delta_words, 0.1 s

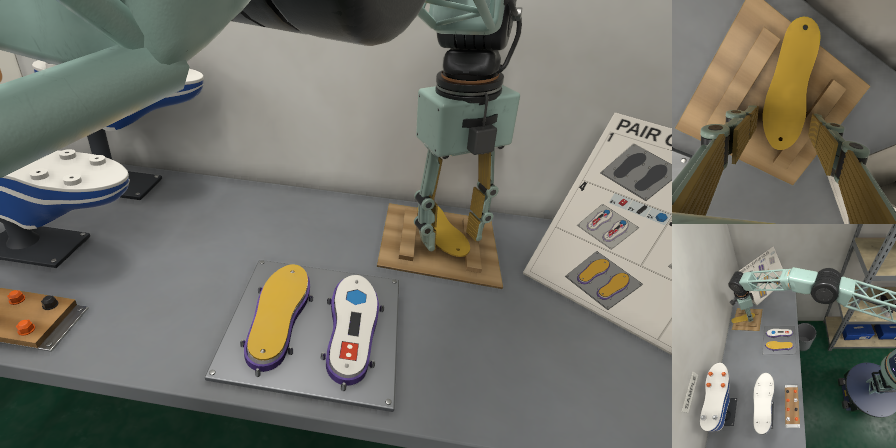R 227 416 612, 12 99 0, 96 -12 25, 73. Camera 453, 4 56 83, 100 -7 0

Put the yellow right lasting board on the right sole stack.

R down 2 tipaway 0
